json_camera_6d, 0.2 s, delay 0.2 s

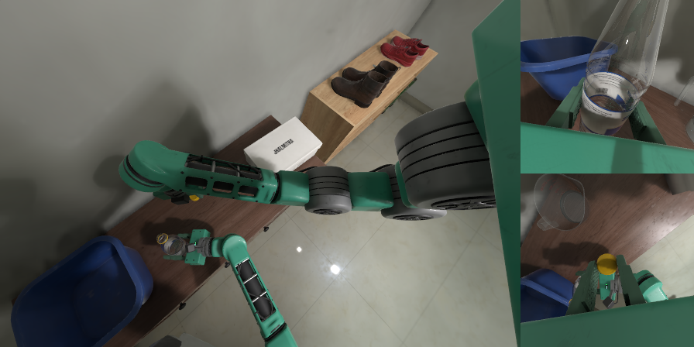R -210 74 561, 0 36 93, 99 -16 6, 30. L -332 268 635, -99 6 15, 3 -82 57, 60. Base. Camera 827, 0 -36 -93
{"right": {"position": [-0.210, 0.074, 0.561], "rotation": [-0.172, -0.919, 0.356, 0.985, -0.161, 0.060], "gripper": 0.030}, "left": {"position": [-0.332, 0.268, 0.635], "rotation": [-0.155, -0.570, -0.807, 0.034, -0.819, 0.572], "gripper": 0.060}, "base": [0.000, 0.000, 0.000]}

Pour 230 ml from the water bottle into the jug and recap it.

{"right": {"position": [-0.244, 0.166, 0.527], "rotation": [-0.356, -0.870, 0.341, 0.934, -0.332, 0.130], "gripper": 0.022}, "left": {"position": [-0.314, 0.332, 0.639], "rotation": [-0.171, -0.374, -0.912, -0.013, -0.924, 0.381], "gripper": 0.056}, "base": [0.000, 0.000, 0.000]}
